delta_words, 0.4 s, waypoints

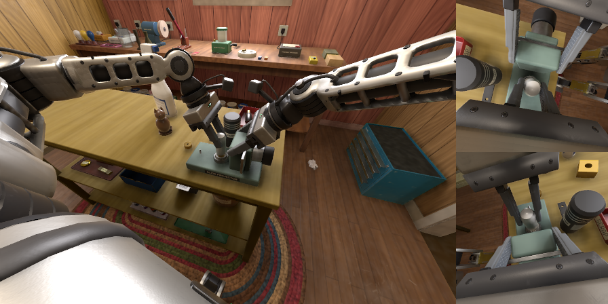R 25 286 329, -65 73 21, 30 0 95, 79. L -23 290 344, 41 90 -13, -30 0 -95, 31. Base. Head 27 45. Camera 1296, 0 71 71, 100 0 0

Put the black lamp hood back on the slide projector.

R right 0 tipaway 0 close 10 L left 1 up 3 tipaway 0 open 16 B499500500 E500499
